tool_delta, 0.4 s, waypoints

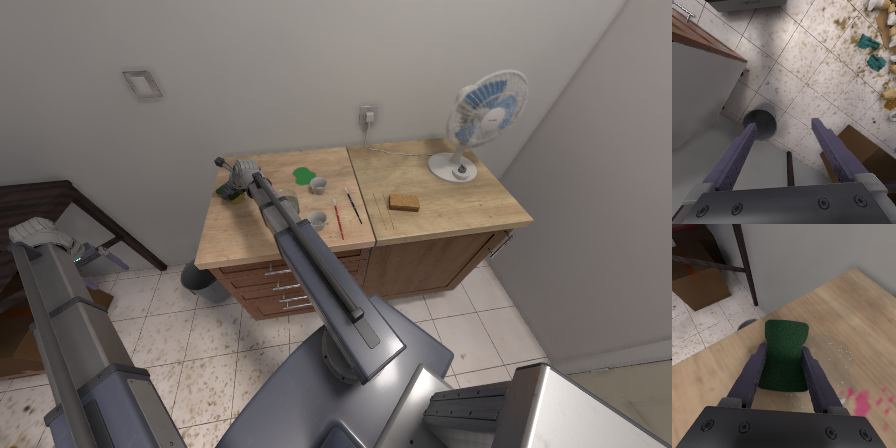R -419 630 666, -58 73 35, 51 0 86, 47. L -742 694 338, 0 100 0, -65 0 -76, 80. Camera 1524, 0 78 63, 100 0 0

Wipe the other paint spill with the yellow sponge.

R487484488500500500499 L500500500
